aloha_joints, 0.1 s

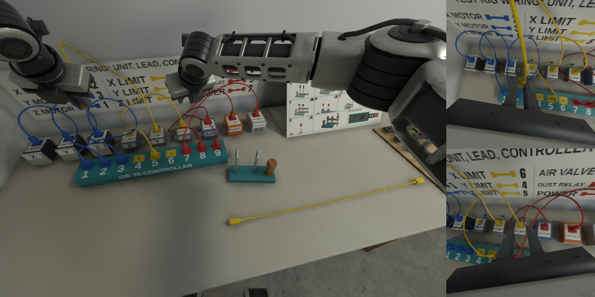R joints 93 3 -98 72 66 -55 51, 585 109 200, 56 32 -77, 49 -87 0, 26. L joints 117 65 -115 111 71 -76 53, 501 348 240, 47 22 -85, 14 -97 -18, 13. Torso joints 403. Base. Head 0 48. Camera 119 0 494, 67 0 -74, 0 -100 0
[2.047, 1.135, -2.005, 1.936, 1.233, -1.321, 0.929, 0.12, 1.628, 0.051, -1.708, 1.264, 1.145, -0.954, 0.883, 0.23, 0.403, 0.000, 0.000, 0.000, -0.001, 0.839]

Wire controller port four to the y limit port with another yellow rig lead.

[2.047, 1.137, -2.005, 1.937, 1.232, -1.320, 0.928, 0.00, 1.627, 0.049, -1.708, 1.263, 1.145, -0.955, 0.882, 0.23, 0.403, -0.008, 0.000, -0.087, -0.001, 0.839]
